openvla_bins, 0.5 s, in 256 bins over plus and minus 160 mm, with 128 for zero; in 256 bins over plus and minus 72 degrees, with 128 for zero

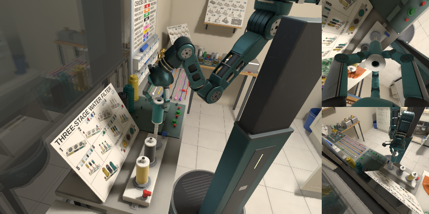R -9 -18 782, -8 83 55, 100 8 3, 37, tips 0 -26 150, 23 13 151, -24 14 151. Base. Camera 697, 9 -82 -56

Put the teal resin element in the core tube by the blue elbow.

127 138 135 128 128 128 38 128 128 128 128 129 128 128 128 128 128 128 128
